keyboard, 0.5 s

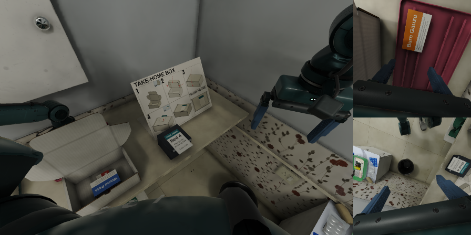R 244 270 223, 0 100 0, -94 0 33, 110. L -404 551 365, -2 100 1, -54 -2 84, 76. Base. Head 19 46. Camera 634, 0 72 70, 100 0 0

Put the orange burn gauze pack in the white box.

L> a52 f21 s39 l1
